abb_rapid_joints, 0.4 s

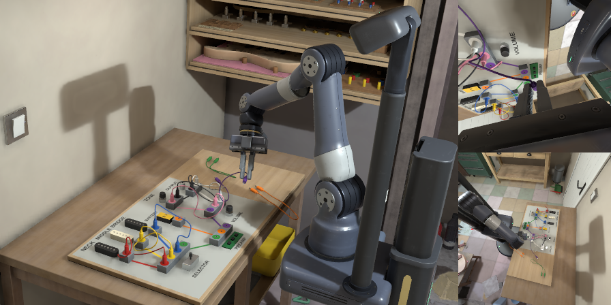R joints 26 24 99 24 84 46, 368 -49 167, -19 54 -82, -98 -20 9, 11. Torso joints 508. Base. Camera -272 1505 1035, 37 -82 -43, -90 -43 5
MoveAbsJ [25.9,24.2,98.5,23.9,84.0,45.9], vmax, fine, tool0;
g_MoveTo 10.7;
Set_torso [508.1];
Set_base [0.0,0.0,0.0];

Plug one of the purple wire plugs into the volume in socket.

MoveAbsJ [8.2,22.0,94.7,5.2,80.4,65.9], vmax, fine, tool0;
g_MoveTo 0.0;
Set_base [-0.1,0.0,0.0];
